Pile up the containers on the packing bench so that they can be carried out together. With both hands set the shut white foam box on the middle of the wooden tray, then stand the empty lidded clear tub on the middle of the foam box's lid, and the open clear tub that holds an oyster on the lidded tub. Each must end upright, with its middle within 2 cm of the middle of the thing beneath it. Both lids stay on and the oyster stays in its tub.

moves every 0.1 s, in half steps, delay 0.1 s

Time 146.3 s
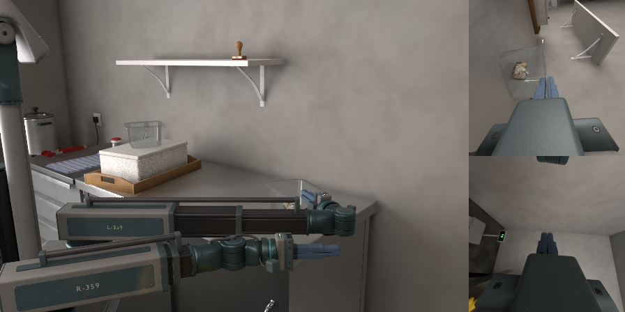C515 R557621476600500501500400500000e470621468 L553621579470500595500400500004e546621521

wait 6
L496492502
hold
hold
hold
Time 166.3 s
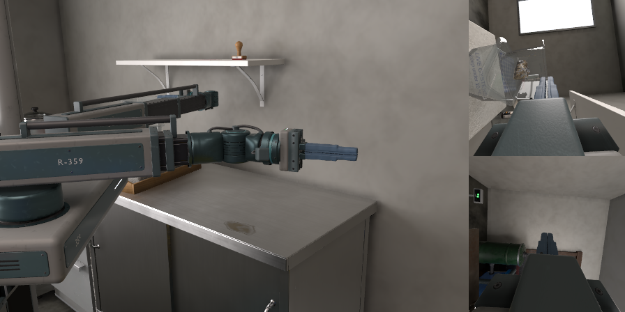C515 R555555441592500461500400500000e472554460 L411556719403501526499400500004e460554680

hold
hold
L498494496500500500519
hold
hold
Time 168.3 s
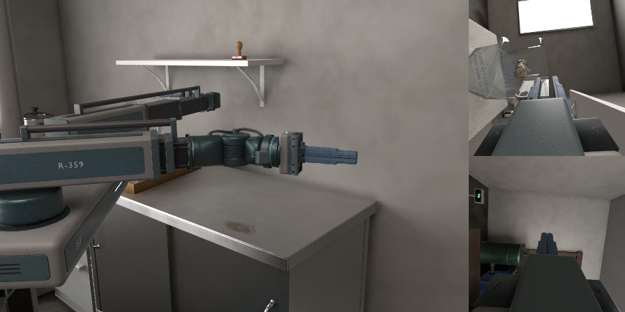C515 R555556441592500461500400500000e472555460 L413556719403500526500400500023e462555679

hold
hold
hold
L498496496
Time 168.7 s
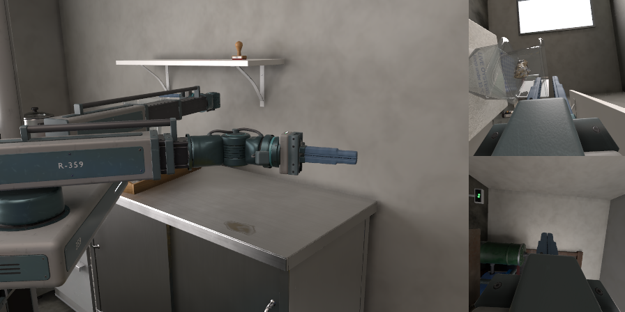C515 R555556441592500461500400500000e472555460 L413556718403500526500400500023e462555679

L498496494
hold
hold
hold
L506496496500500500540
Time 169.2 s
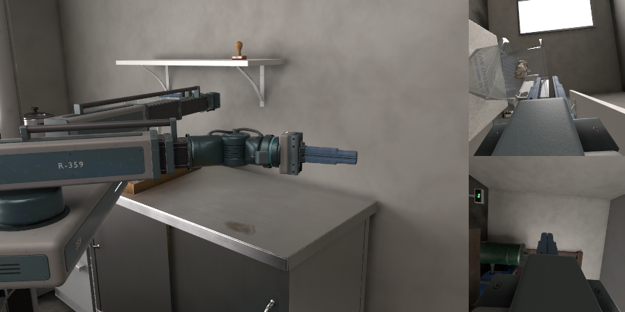C515 R555556441592500461500400500000e472555460 L413556718403500526500400500023e462555679

L514496494500500500540
L528496489502500500540
L543496485502500500540
L555496484500500500537
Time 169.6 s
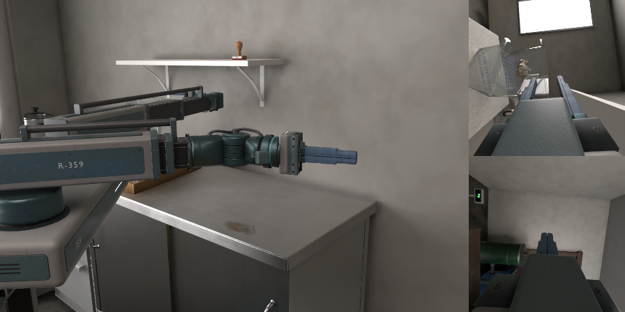C515 R555556441592500461500400500000e472555460 L418556717403500526500400500050e465555678

L561496482
L557496482
L549496484
L532496489
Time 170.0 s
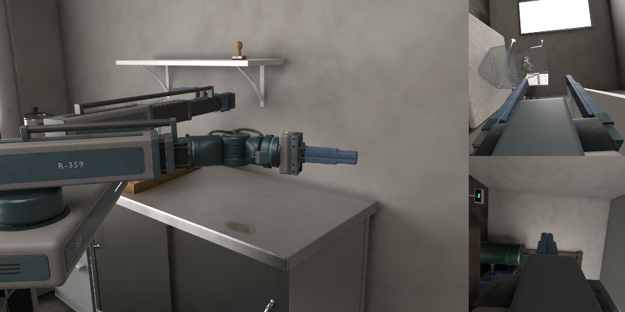C515 R555556441592500461500400500000e472555460 L431556713403500526500400500080e476555676

L520496493
hold
L500496496
hold
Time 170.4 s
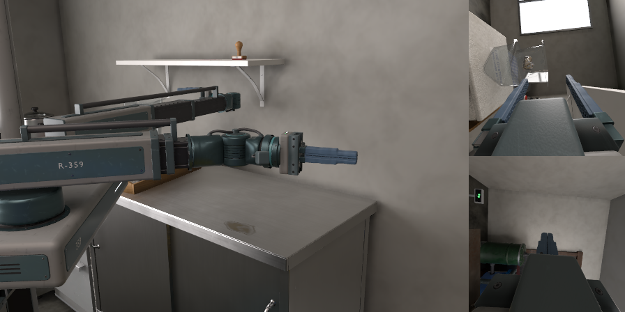C515 R555556441592500461500400500000e472555460 L435556712403500526500400500080e481555675

hold
R498498496500500500540
R498498496500500500540
R498498498500500500540
R498498498500500500540
R498498498500500500540
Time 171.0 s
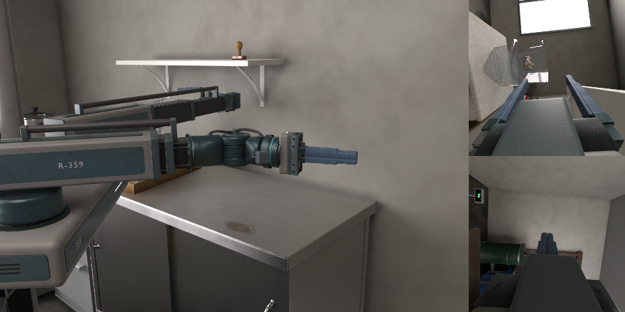C515 R555556441592500461500400500001e472555460 L435556712403500526500400500080e481555675

R498498496500500500540
R498498496500500500540
R498498498500500500540
R498498498500500500532
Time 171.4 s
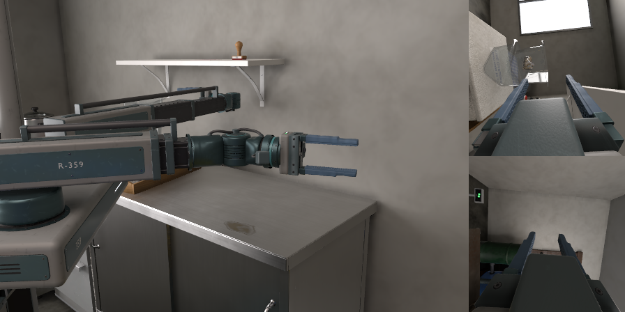C515 R555556441592500461500400500055e472555460 L435556712403500526500400500080e481555675

hold
hold
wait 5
R496496494
hold
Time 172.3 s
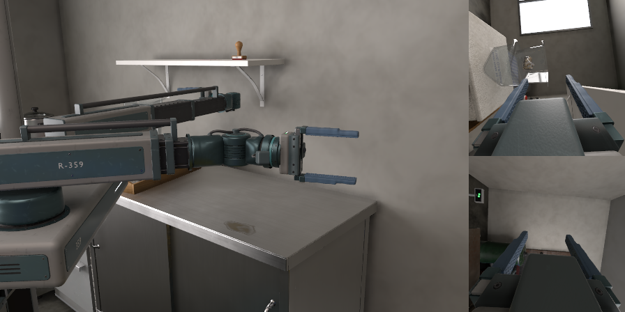C515 R555556441592500461500400500080e473555460 L435556712403500526500400500080e481555675

R498498496
hold
hold
hold
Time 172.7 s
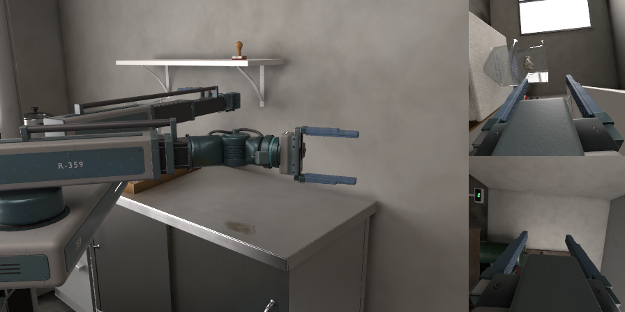C515 R555556441592500461500400500080e472555460 L435556712403500526500400500080e481555675

hold
hold
hold
hold
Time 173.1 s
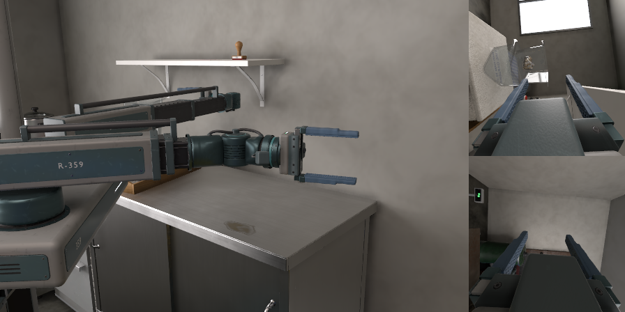C515 R555556441592500461500400500080e472555460 L435556712403500526500400500080e481555675

hold
hold
hold
hold
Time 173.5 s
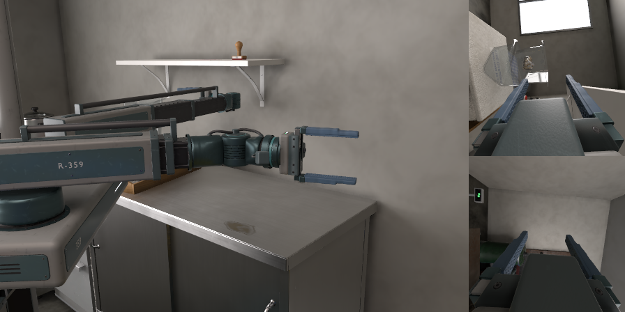C515 R555556441592500461500400500080e472555460 L435556712403500526500400500080e481555675

done
